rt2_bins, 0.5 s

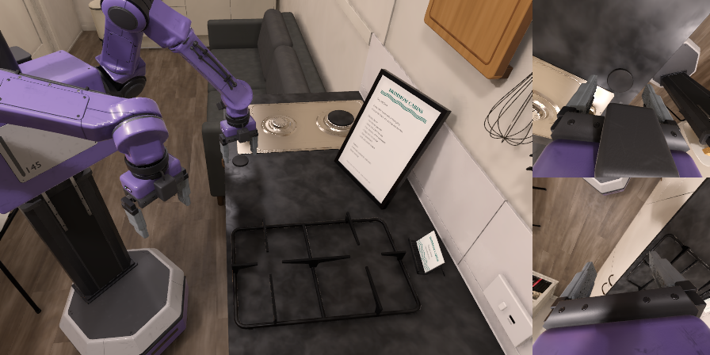R 494 33 211, 0 0 -100, 0 100 0, 94. L 341 412 34, 0 0 -100, -42 -91 0, 83. Camera 922 -185 743, -44 56 -70, 77 63 2

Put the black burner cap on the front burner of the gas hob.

0 128 128 128 128 128 128 0 128 129 123 128 128 128 50
